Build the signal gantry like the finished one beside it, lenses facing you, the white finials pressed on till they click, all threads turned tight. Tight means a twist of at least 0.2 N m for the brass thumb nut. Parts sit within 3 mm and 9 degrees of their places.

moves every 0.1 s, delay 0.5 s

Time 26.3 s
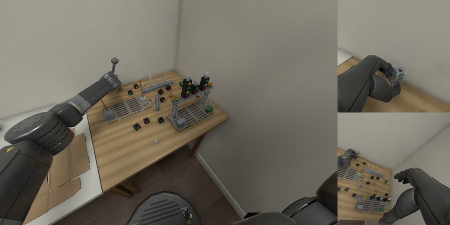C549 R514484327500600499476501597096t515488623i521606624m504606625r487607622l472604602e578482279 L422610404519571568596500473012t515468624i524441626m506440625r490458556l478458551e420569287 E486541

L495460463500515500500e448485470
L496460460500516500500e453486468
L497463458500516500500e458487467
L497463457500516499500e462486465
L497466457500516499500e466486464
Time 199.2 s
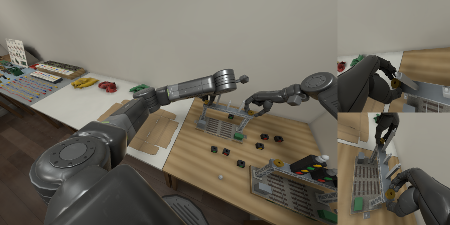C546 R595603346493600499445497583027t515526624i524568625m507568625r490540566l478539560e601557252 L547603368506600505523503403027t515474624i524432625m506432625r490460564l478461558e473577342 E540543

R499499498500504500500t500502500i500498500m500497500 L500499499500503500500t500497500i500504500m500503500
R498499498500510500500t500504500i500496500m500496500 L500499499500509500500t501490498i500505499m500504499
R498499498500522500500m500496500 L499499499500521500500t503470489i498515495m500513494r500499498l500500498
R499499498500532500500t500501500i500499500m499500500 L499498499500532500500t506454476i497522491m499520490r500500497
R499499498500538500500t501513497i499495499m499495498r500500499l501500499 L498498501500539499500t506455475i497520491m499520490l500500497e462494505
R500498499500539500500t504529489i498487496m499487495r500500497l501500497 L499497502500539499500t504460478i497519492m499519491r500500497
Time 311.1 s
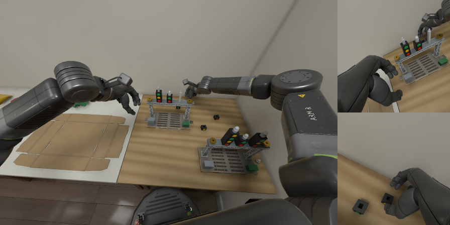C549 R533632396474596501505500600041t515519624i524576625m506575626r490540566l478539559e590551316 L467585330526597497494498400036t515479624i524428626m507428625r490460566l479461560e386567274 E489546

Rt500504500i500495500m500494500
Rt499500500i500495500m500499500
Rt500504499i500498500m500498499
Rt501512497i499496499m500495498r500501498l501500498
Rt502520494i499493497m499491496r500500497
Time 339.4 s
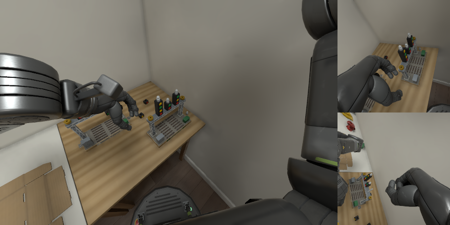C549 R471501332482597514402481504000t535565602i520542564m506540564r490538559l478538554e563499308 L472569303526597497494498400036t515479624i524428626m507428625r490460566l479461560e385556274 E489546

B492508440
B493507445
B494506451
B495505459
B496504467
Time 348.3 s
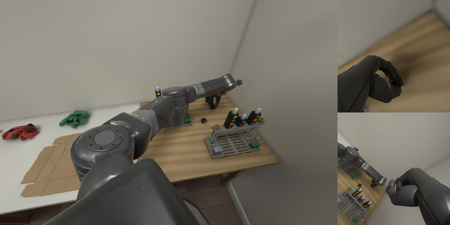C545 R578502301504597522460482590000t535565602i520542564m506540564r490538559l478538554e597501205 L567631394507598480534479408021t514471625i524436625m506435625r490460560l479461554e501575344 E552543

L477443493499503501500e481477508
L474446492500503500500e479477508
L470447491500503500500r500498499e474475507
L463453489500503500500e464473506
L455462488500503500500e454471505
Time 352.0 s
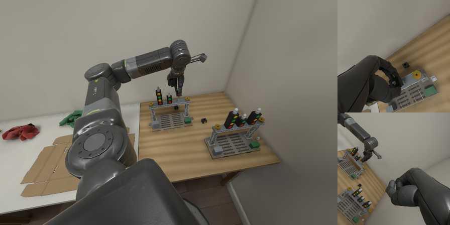C545 R578502301504597522460482590000t535565602i520542564m506540564r490538559l478538554e597501205 L508592379504598479519479404021t515471624i524436626m506435625r490457556l478459551e435552349 E552543

hold
hold
L500499499t502484496i499509497m500508497
Lt501495499i500503499m500503499
L500498499t500501500i500499500m500499500
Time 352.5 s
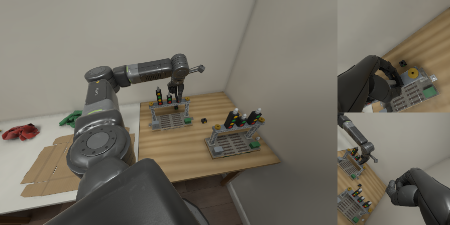C545 R578502301504597522460482590000t535565602i520542564m506540564r490538559l478538554e597501205 L509602379504598480519479404021t515472624i524436626m506435625r490457556l478459551e434553349 E552543

Lt500501500i500498500m500498500
Lt500501500i500498500m500498500
L500497499t500502500i500498500m500498500
L500487499t500505500i500494500m500495500r500501501l500501501
L500475499t500510500i499489500m500490500r500501502l501502503
L501462498500499499500t500511500i499488500m500489500r500502506l500502505
L502453498r500501504
L504445497500498500500r500503504
L510444497t501501500r500502503l501500502e521486508
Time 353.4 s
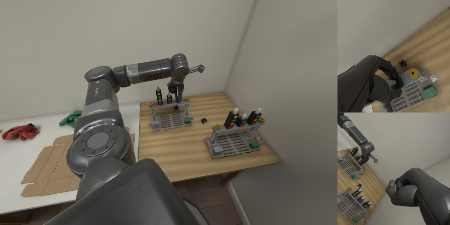C545 R578502301504597522460482590000t535565602i520542564m506540564r490538559l478538554e597501205 L508602379504598479519479404026t515474625i524433626m507432625r490457556l478459551e434553349 E552543

L525454493500498501500r500501503
L539469490500498501500r500500502l501500502e542482511
L549490487500498500500r500500502l500500502e545482509
Re499500501 L552506487500498500500r500500502e541481505
L544527489500498500500r500499501e532488503
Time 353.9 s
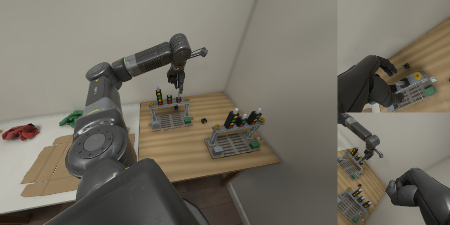C545 R578502301504597522460482590000t535565602i520542564m506540564r490538559l478538554e597501205 L509583379505598480521479404051t514486625i523420626m507420625r490459561l478461556e437551350 E552543

L534540491501498500500r500499501l500500501e524499502
L524550493501498499500e516509502
L519554494500498499500
L517555495500498499500
L515556495500498500500
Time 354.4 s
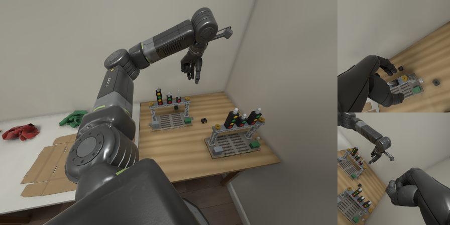C545 R578502301504597522460482590000t535565602i520542564m506540564r490538559l478538554e597501205 L528571375505598479524479405051t515486625i523420626m507420625r490461565l479461559e457542354 E552543

L514556495500498500500
L512555496500497500500
L509548496
L507542497
L504532498501499499500
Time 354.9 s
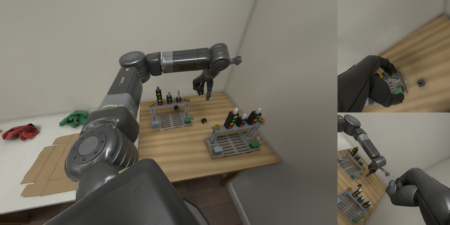C545 R578502301505597522460482590000t535565602i520542564m506540564r490538559l478538554e597501205 L542596372506598480527479406051t515486625i523420626m507420625r490460566l478461560e467546356 E552543

L502523498
L501513498
L500504499
hold
hold
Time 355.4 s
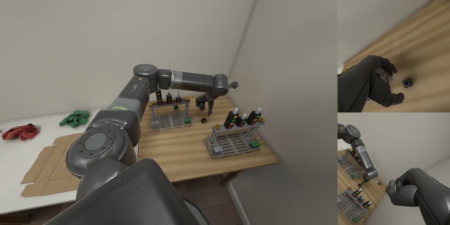C545 R578502301504597522460482590000t535565602i520542564m506540564r490538559l478538554e597501205 L548623371506598480531479407051t515486625i523420626m507420625r490460566l478461560e474557355 E552543

hold
L500507498500502500500t500495500i500505500m500505500
L499515498500505500500
L499521498t500495500i500505500m500505500
L499519499500502500500t500495500i500506500m500505500
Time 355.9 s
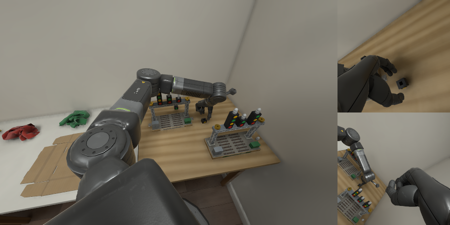C545 R578502301504597522460482590000t535565602i520542564m506540564r490538559l478538554e597501205 L548630370507598480531479407051t515486625i523420626m507420625r490460566l478461560e475560355 E552543

L500515498500501500500t500495500i500506500m500505500
L500509499t500495500i500506500m500505500
L500504499t500495500i500506500m500505500
Lt500495500i500506500m500505500
Lt500494500i500506500m500505500
Lt500497500m500505500
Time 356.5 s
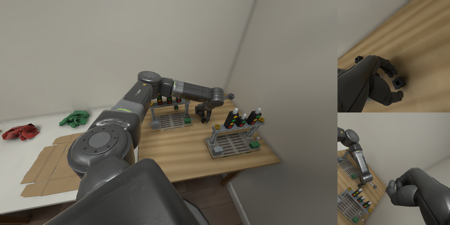C545 R578502301504597522460482590000t535565602i520542564m506540564r490538559l478538554e597501205 L548637370506598480527479406039t515481625i523426626m507426625r490460566l478461560e475564354 E552543

Lt500497499i500503499m500501499
Lt500489497i500505498m499503498r500500499l501500499
Lt501481494i499508497m499506497r500500497l501500497
Lt502477493i498511497m499509497
Lr500500497l501500497
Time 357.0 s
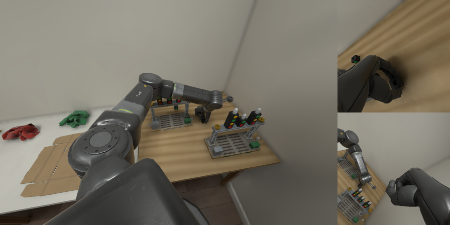C545 R578502301504597522460482590000t535565602i520542564m506540564r490538559l478538554e597501205 L548640370506598480526479406025t515474625i523435626m507434626r490460566l478461560e476565354 E552543

L500492499t503480494m500510497r500500497l501500497
L500481499i499512496m500510496r500500497e499489502
L498466499r500500497l500500498
L495455500500501500500r500500497l500500498
L491448501500502500500
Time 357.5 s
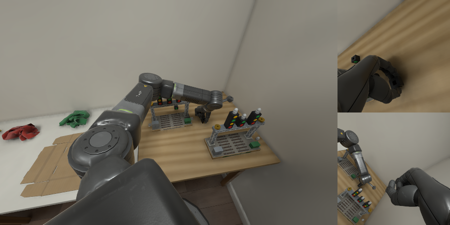C545 R578502301504597522460482590000t535565602i520542564m506540564r490538559l478538554e597501205 L548640370506598480526479406022t515472624i524436626m506435625r490460564l479461557e476565354 E552543

L489443502
L488442502500501500500r499499498l500499499e485477501
L487441502500502500500e485476500
L486442502e485479500
L484443502500502501500r500499499l500499499e485480499
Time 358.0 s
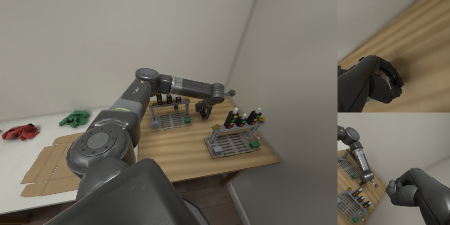C545 R578502301504597522460482590000t535565602i520542564m506540564r490538559l478538554e597500205 L547629370506598480526479406021t515473624i524437626m507435625r491460559l479461554e473559355 E552543

L481445503
L478442504500501500500
L468454505500501500500r500498499l500499499
L459466508500502500500
L451480511
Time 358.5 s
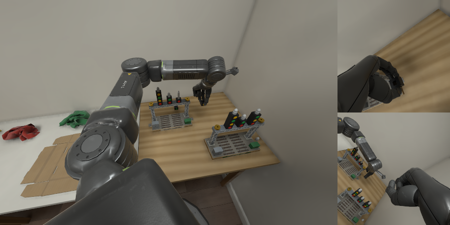C545 R578502301504597522460481590000t535565602i520542564m506540564r490538559l478538554e597501205 L541600372506598480523479405021t515473624i524437626m507435625r490460557l479460552e465549356 E552543

L448491511500502500500
L455502509
L471512505
L487518502
L497519499500501501500
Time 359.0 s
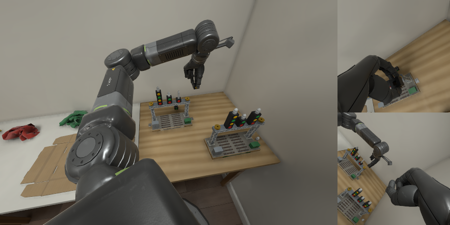C545 R578502301504597522460481590000t535565602i520542564m506540564r490538559l478538554e597501205 L527576375505598480520479404021t515473624i524437626m507435625r490457556l478458551e453542354 E552543

L500514499
L500506499500500500500
hold
Lt504479493
hold
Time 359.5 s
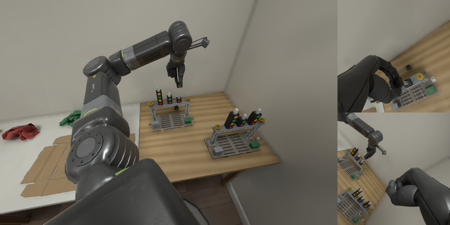C545 R578502301505597522460482590000t535565602i520542564m506540564r490538559l478538554e598501205 L509578379505598480519479404021t515473624i524437626m507435625r490457556l478458551e437546349 E552543

L500499499
L500501499500499500500
L500502498500498501500
L500503498
L500504498
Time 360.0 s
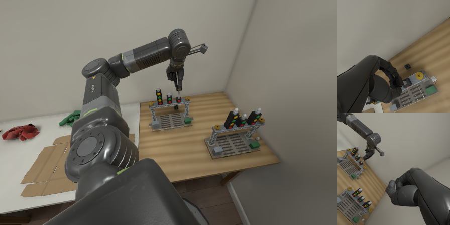C545 R578502301504597522460482590000t535565602i520542564m506540564r490538559l478538554e597501205 L508582379504598479518479404021t515473624i524437626m507435625r490457556l478458551e435547349 E552543

L500505499
L500505499
L500505499
L500505498
L500503498t502479494
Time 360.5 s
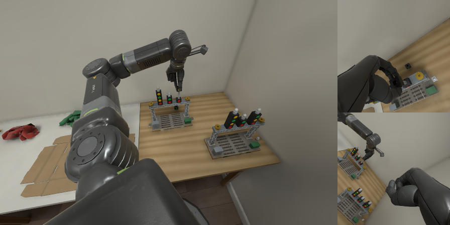C545 R578502301504597522460482590000t535565602i520542564m506540564r490538559l478538554e597501205 L508583379504598479520479404021t516472624i524436626m507436625r490457556l478458551e436547349 E552543

hold
hold
L500500499
L500507499
L500516499
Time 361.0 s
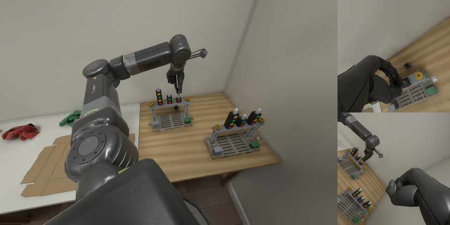C545 R578502301504597522460482590000t535565602i520542564m506540564r490538559l478538554e597501205 L508587379504598479520479404021t516472624i524436626m507436625r490457556l478458551e435548349 E552543

L500518499
L500516499
L500512498
L500509498
L500504499
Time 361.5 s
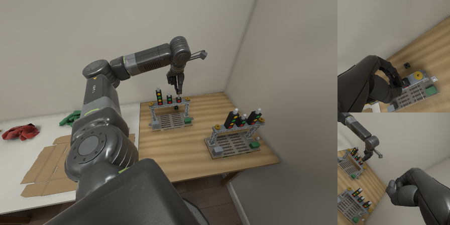C545 R578502301504597522460482590000t535565602i520542564m506540564r490538559l478538554e597501205 L508588379504598479520479404021t516473624i524436626m507436625r490457556l478458551e435549349 E552543

hold
hold
hold
L500499498t501484496i498509498m499506498
Lt500494499i499503499m500502499
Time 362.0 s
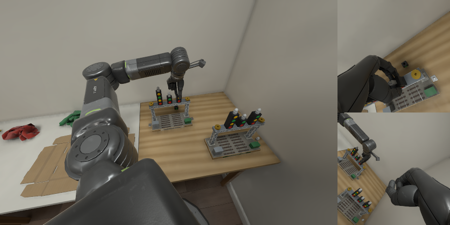C545 R578502301504597522460482590000t535565602i520542564m506540564r490538559l478538554e597501205 L508597379504598479520479404021t516473624i524436626m507436625r490457556l478458551e434550349 E552543

Lt500501500i500499500m500499500
Lt500501500m500499500
L500498498t500502500i500498500m500498500
L500496498t500502500i500498500m500498500
L501487498t500505500i500493500m500494500r500501501l500501501
L504477500501502499500t500509500i500489500m500490500r500501502l501503503
L516470505501508498500t500510500i500488500m500489500r500502506l500501504e510490505
L531470510500514497500r500501504l500501503
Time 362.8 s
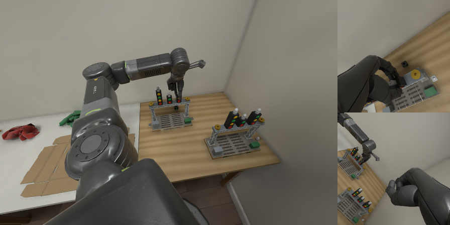C545 R578502301504597522460482590000t535565602i520542564m506540564r490538559l478538554e597501205 L508597379504598479520479404025t515475625i524435626m507434625r490457556l478458551e434550349 E552543

L543475515500518496500l501500505
L550481517500520495500r500502503l501501504
L552488517501521495500r500502503l501500504
L552491517501521495500r500501503l500500502
L552494517501520495500e539496506
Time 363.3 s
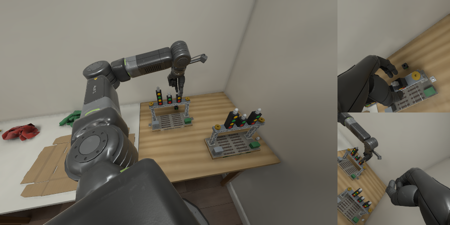C545 R578502301504597522460482590000t535565602i520542564m506540564r490538559l478538554e598501205 L511590380504598480516479403044t515483625i524424626m507424625r490459559l478460553e436548349 E552543

L550495518501520494500r500499501e539495504
L536497520501520494500r500499501
L516500522501520494500r500499501
L485507517501520495500
L461512511501520494500r500500501
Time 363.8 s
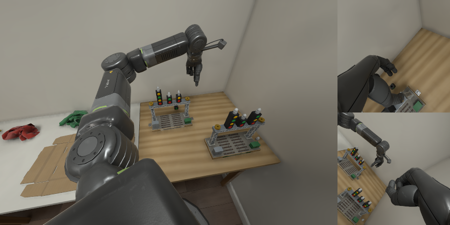C545 R578502301504597522460482590000t535565602i520542564m506540564r490538559l478538554e597501205 L535581389504597478480479404051t515487625i524420626m507420625r490461564l479461559e453545354 E552543

L448520507500520494500
L449526504500520494500
L455532503500521495500
L460537503501521496500
L464540503501520495500
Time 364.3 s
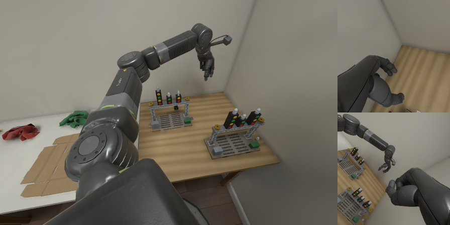C545 R578502301504597522460481590000t535565602i520542564m506540564r490538559l478538554e597501205 L548581399504597477446483418051t515487625i524420626m507420625r490460565l479461559e463545355 E552543

L466543503500520495500
L467545503500521495500
L471546503501521495500
L476543502501519496500
L481540501501516496500e512513504
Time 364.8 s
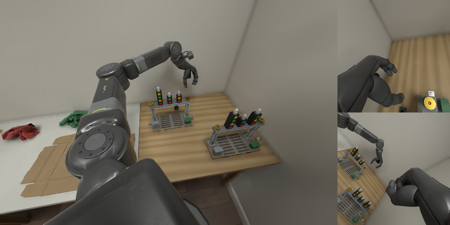C545 R578502301505597522460482590000t535565602i520542564m506540564r490538559l478538554e598501204 L525596402505597476419490443051t515487625i524420626m507420625r490460566l479461559e442553352 E552543

L488532500501511497500
L493524499501507499500
L497513498500503500500
hold
hold
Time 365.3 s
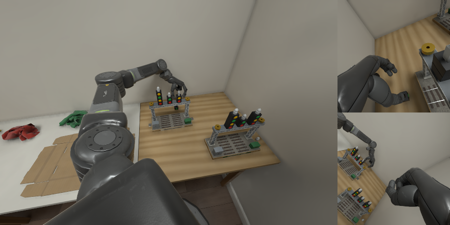C545 R578502301504597522460482590000t535565602i520542564m506540564r490538559l478538554e598501204 L509619404504597475404497474051t515487625i524420626m507420625r490460566l479461559e439560350 E552543

hold
hold
hold
L500498500
hold
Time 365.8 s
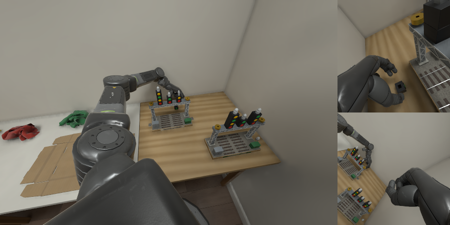C545 R578502301504597522460482590000t535565602i520542564m506540564r490538559l478538554e597501204 L505630404504597474401500485051t515487625i524420626m507420625r490460566l479461559e443564351 E552543

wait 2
L500507499t500495500i500505500m500505500
L500515499
L501520498t500495500i500506500m500505500
L501519498t500495500i500506500m500505500
L500515498t500495500i500506500m500505500
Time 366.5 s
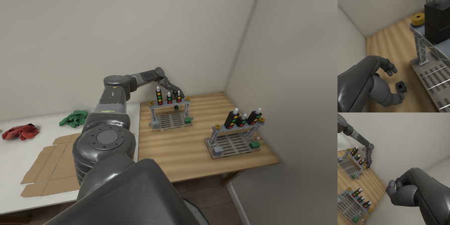C545 R578502301504597522460482590000t535565602i520542564m506540564r490538559l478538554e597501204 L505630404504597474401500485051t515487625i524420626m507420625r490460566l479461559e443564351 E552543

L500509499t500495500i500507500m500505500
L500503499t500495500i500507500m500505500
Lt499495499i500507499m500505500
Lt499494499i500507499m500505500
Lt500499500i500502500m500505500
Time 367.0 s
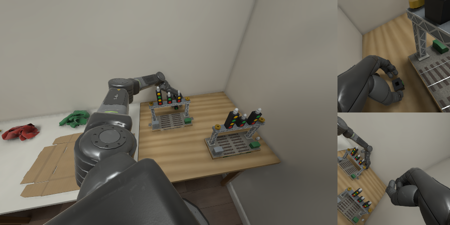C545 R578502301504597522460482590000t535565602i520542564m506540564r490538559l478538554e597501204 L506638404504597474401500485037t515480625i524428626m507427625r490460566l479461559e446567351 E552543

Lt501497499i499502499m500501499
Lt502488497i499505498m499504498r500500498l500500499
Lt502480495i498509497m499506497r500500497l501500497
Lt502479494i498510497m499508497
Li498511497m500509497r500500497l501499497
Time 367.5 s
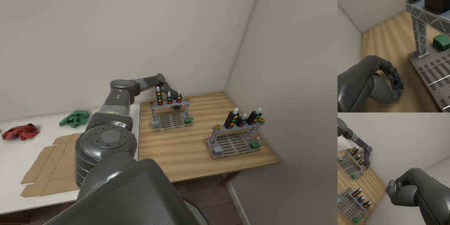C545 R578502301504597522460482590000t535565602i520542564m506540564r490538559l478538554e597501204 L506640404504597474401500485025t514475625i524436626m507434626r490460566l479461559e447569351 E552543

L500492498r500500497
L500480498l500500498
L500466498r500500497l500500498
L500454495
L500446493t501481495r499500497l500499498
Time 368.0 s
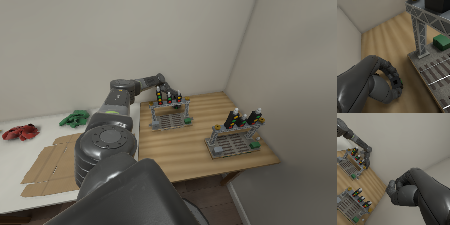C545 R578502301504597522460482590000t535565602i520542564m506540564r490538559l478538554e597501204 L506640404504597474401500485023t515473624i523436625m506435625r491460563l479461557e447569351 E552543

L500441492500499500500
L500453493
L500474495t502480494r500499499l500499498
hold
hold
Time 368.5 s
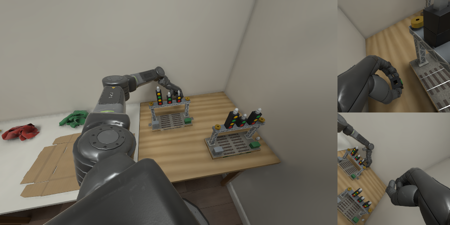C545 R578502301504597522460482590000t535565602i520542564m506540564r490538559l478538554e597501204 L506626403504597475401500485023t515473624i523436626m507435625r491460559l479460553e442564351 E552543

Lr500498499
hold
hold
L500498499
hold
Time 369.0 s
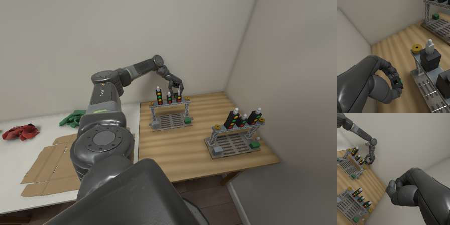C545 R578502301504597522460482590000t535565602i520542564m506540564r490538559l478538554e597501205 L506611402504597475401500484023t514474624i523436625m507435625r490459557l478458551e436558349 E552543

Le501506500
Le501509500
L500499498e501512499
Le502511500
Le502513499
Le503512500
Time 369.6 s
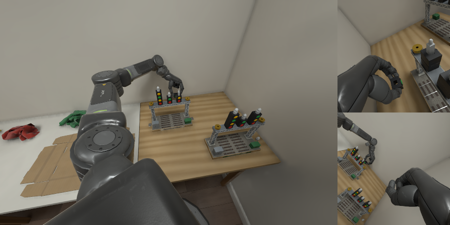C545 R578502301504597522460482590000t535565602i520542564m506540564r490538559l478538554e597501204 L506611402504597474401500484023t514474624i523436625m507435625r490458556l478458551e437558349 E552543

Le503514499
Le504515499
Le505517498
Le505515498
Le507517498
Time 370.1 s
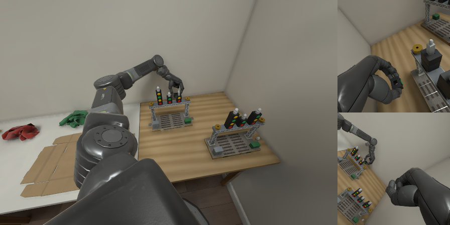C545 R578502301504597522460482590000t535565602i520542564m506540564r490538559l478538554e597501204 L506611402504597474401500484023t514474624i523436625m507435625r490458556l478458551e437563349 E552543

Le509518498
Le510518498
Le512518498
Le513518498
hold
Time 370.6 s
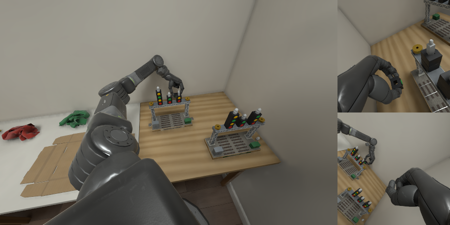C545 R578502301504597522460482590000t535565602i520542564m506540564r490538559l478538554e597501204 L506611402504597474401500484023t514474624i523436625m507435625r490458556l478458551e439571348 E552543

hold
hold
hold
L500475495
L501451491
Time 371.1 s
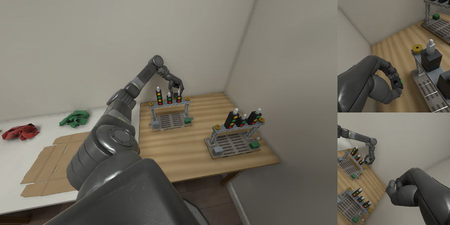C545 R578502301504597522460482590000t535565602i520542564m506540564r490538559l478538554e597501204 L506611402504597474401500484023t514474624i523436625m507435625r490458556l478458551e444580347 E552543

L501437489
L501440486
L501442483500499501500
L502445478
L504462466
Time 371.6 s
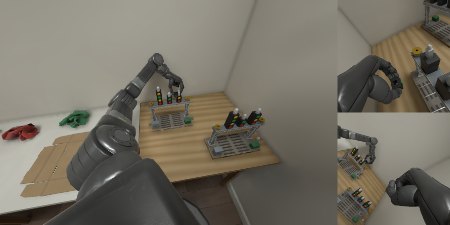C545 R578502301504597522460482590000t535565602i520542564m506540564r490538559l478538554e597501204 L506605401504597474401500484023t514474624i523436625m507435625r490458556l478458551e444580347 E552543

L504480456
L504501461e479510490
L502514476t501481495r499499500
L502520490
L500518497
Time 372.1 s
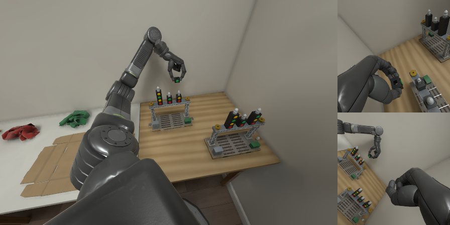C545 R578502301504597522460482590000t535565602i520542564m506540564r490538559l478538554e597501204 L507577393504597475401499483023t514474624i523436625m507435625r490458556l478458551e444571350 E552543

L500511499
hold
hold
hold
hold
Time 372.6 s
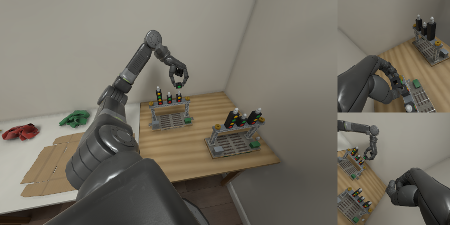C545 R578502301504597522460482590000t535565602i520542564m506540564r490538559l478538554e597501205 L509580380503597475401499483023t514474624i523437625m507435625r490457556l478458551e436574346 E552543

L500500499499499500500
L500502498499498500500
L501503498499497500500
L500504498
L500504498
L500504498
